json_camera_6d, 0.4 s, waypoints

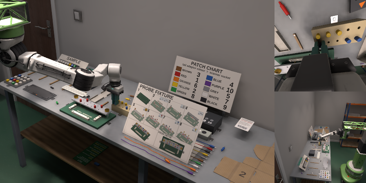R -137 67 1963, -2 87 49, 81 30 -50, 11. Base. Camera 1079, 3 -87 -49
{"arm": {"position": [-0.137, 0.067, 1.963], "rotation": [0.584, -0.385, 0.714, 0.811, 0.304, -0.500], "gripper": 0.011}, "base": [0.000, 0.000, 0.000]}

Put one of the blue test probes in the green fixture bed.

{"arm": {"position": [-0.150, 0.005, 1.927], "rotation": [0.585, -0.385, 0.714, 0.811, 0.303, -0.501], "gripper": 0.000}, "base": [0.000, 0.000, 0.000]}
